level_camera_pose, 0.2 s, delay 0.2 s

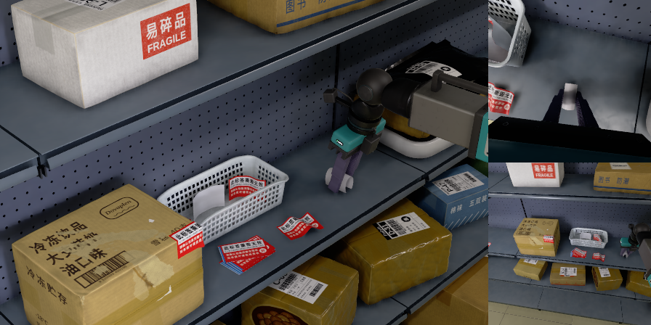R 203 1001 1489, -19 97 18, 68 0 73, 30. Camera 1016, 0 54 84, 100 1 0
R551750622481597518568500573030

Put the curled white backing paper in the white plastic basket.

R550751622481597518568500573025
